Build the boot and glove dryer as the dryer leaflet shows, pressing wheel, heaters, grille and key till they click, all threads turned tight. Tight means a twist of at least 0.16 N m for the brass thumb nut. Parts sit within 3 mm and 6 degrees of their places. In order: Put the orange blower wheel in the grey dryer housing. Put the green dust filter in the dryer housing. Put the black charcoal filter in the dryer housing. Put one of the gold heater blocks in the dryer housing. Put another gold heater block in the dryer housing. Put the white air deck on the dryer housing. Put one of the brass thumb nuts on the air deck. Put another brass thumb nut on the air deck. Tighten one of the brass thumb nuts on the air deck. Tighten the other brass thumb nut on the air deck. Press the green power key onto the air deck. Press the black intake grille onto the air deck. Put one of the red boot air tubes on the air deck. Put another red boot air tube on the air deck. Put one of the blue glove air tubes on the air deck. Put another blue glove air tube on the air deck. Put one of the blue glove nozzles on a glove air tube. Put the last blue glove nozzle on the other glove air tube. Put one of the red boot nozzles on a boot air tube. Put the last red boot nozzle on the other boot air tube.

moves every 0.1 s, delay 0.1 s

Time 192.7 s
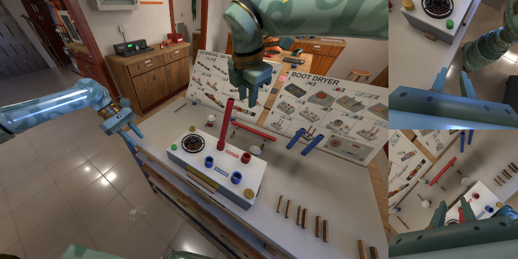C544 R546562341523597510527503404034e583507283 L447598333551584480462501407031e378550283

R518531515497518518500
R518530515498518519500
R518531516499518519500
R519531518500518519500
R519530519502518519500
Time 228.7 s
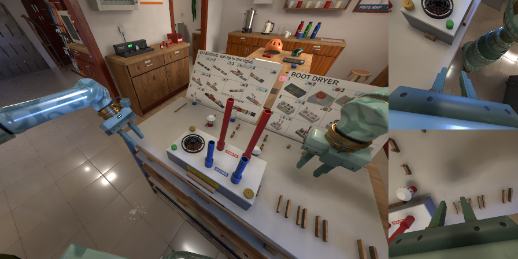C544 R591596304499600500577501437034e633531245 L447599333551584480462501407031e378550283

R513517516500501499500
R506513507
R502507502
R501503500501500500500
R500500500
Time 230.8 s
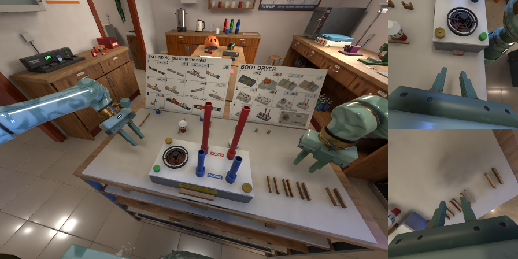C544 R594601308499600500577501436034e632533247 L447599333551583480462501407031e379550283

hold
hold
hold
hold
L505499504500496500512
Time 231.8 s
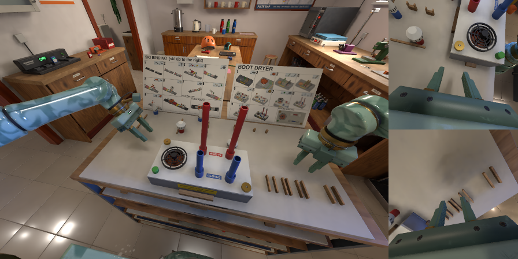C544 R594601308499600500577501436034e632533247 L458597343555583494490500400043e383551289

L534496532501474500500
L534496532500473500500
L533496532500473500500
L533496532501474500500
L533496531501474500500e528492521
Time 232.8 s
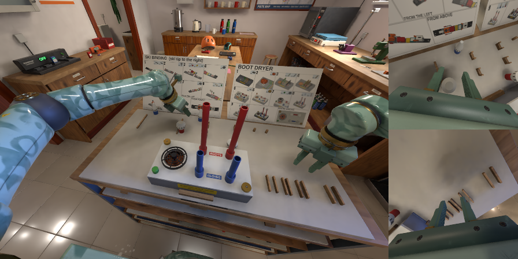C544 R594601308499600500577501436034e632533247 L495594378535584542578499438043e417546311

L530495530501474501500
L528496528501475500500
L524498524501478500500
L519501518501482500500
L512505511501489500500
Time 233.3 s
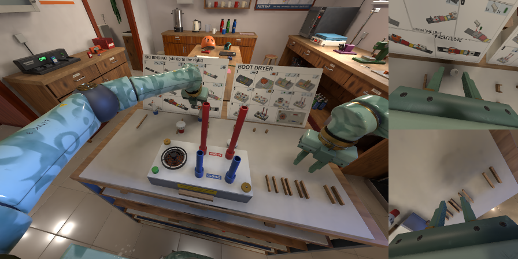C544 R594601308499600500577501436034e632533247 L509593392514584553597498476043e446544315

L505508505501495501500
L501505502
L500501500
hold
hold
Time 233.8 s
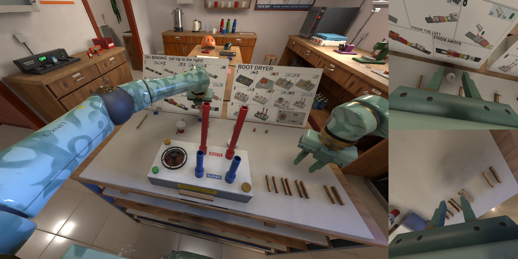C544 R594601308499600500577501436034e632533247 L511595393511584554598499480043e451545315

L500506500500499500500
L500513499
L501521499
L500526499
L500527499
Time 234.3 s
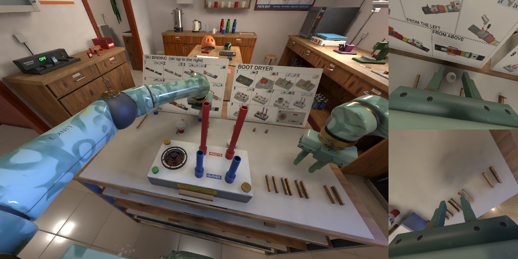C544 R594601308499600500577501436034e632533247 L511604393511584554598499481043e452550314

L499526499
L500520499e504507498
L500514499
L500511499
L499510500
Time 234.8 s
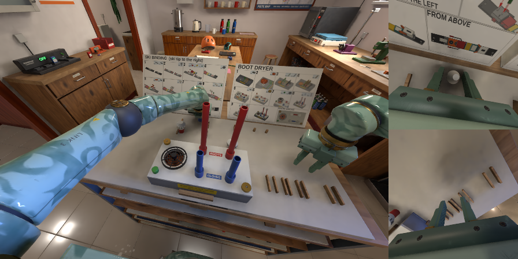C544 R594601308499600500577501436034e632533247 L511615393511584554598499481043e455555313

L499505500
hold
hold
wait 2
L500499500500500499460
L500499499500500500460
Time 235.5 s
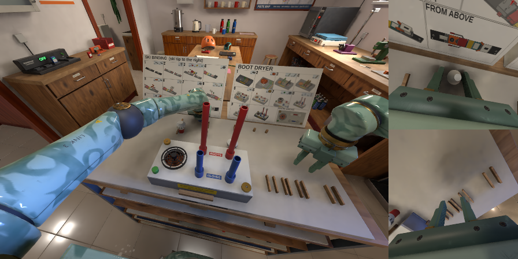C544 R594601308499600500577501436034e632533247 L511616393511584554598499481043e455556313

L500500499500500500471
hold
hold
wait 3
L500496500
L500489500
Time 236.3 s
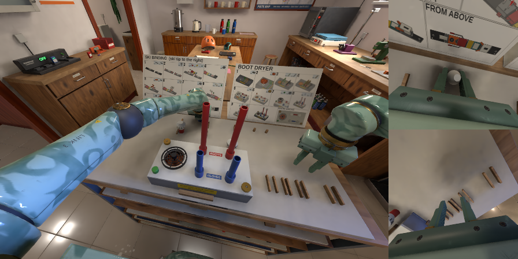C544 R594601308499600500577501436034e632533247 L511616393511584554598499481027e455556313

L499479500
L499470499
L500461499
L499454499
L499449500e496472502
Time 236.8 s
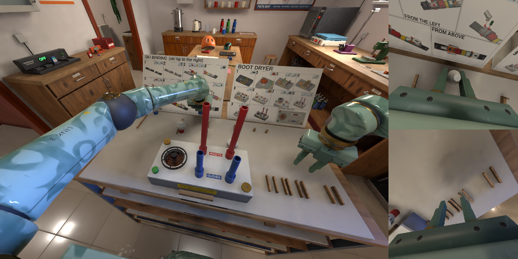C544 R594601308499600500577501436034e632533247 L511598393511584554598499481027e451547315

L500447500
L500447499
L500448499
L499448500
L499448500
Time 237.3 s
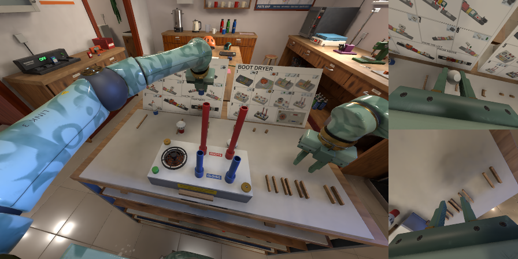C544 R594602308499600500577501436034e632533247 L510569393511584554598499481027e452532314

L500448497
L501448494500501500500
L504454484500505500500e498476495
L507465469500510500500e478479498
L509478458500513500500
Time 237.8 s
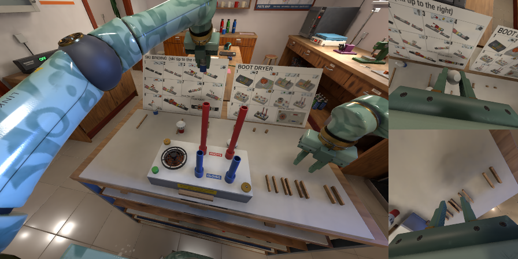C544 R594601308499600500577501436034e632533247 L512544386515583553596499473027e450519312

L510490451499515500500
L512499448499517500500
L512501447499517500500
L512501446499517500500
L513501445499517500500
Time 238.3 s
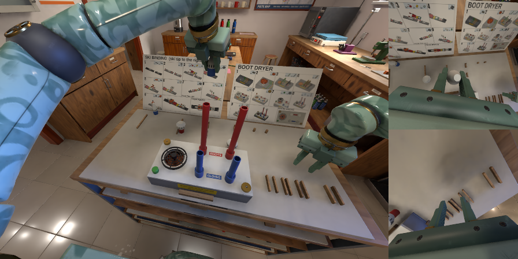C544 R594602308499600500577501436034e632533247 L519541354532583545582500443027e435517312

L513501445499517500500
L512501446499518500500
L512501446499518500500
L512501446499517500500
L512501445499517500500
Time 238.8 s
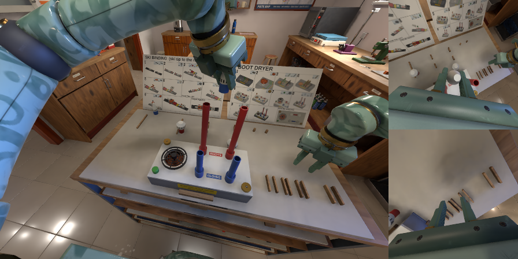C544 R594602308499600500577501436034e632533247 L525541328543583534562500421027e431516311

L512501445499517500500
L512505447499517500500
L511513449499516500500
L509525457499513500500
L506538472499509500500
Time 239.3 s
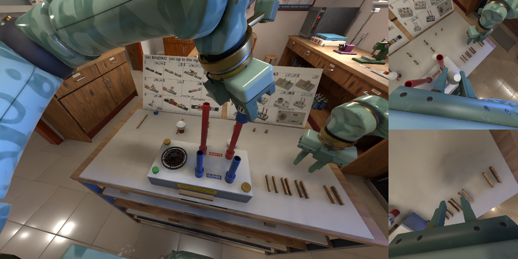C544 R594602308499600500577501436034e632533247 L531547301551584520537500407027e435517312

L503542485
L501537493500502500500
L500529497e501523505
L499520499
L500512500
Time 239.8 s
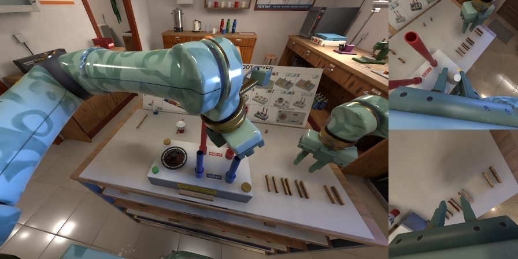C544 R594601308499600500577501436034e632533247 L532565297552584517532500405027e436529314

hold
hold
hold
L499501499
L499503499
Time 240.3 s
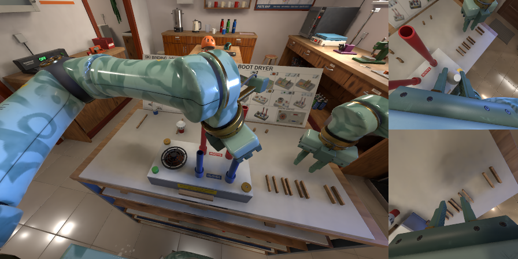C544 R594601308499600500577501436034e632533247 L532566297552584517532500405027e436530314

L500505499
L500505500
L500505500
L500505499
L500505499
